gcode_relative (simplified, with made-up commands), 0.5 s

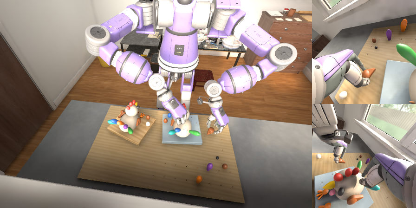R 431 38 135, -7 19 -98, 70 71 9, 0, tips 15 36 124, 16 58 126, 7 44 74, -10 40 66. L 397 210 51, -1 -14 -99, -65 -75 11, 15, tips 15 -25 124, 15 -67 125, 7 -44 68, -10 -40 60. Base. Camera 911 -11 728, -69 -10 -72, -14 99 0

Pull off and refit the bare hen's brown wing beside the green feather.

T2 G91 G1 X-6.1 Y-16.6 Z11.8 A-15.0 B4.0 C10.1 S0.3
T2 M100 (middle) 0.1 -1.1 -3.5
T2 M100 (ring) 0.0 -1.0 -1.6
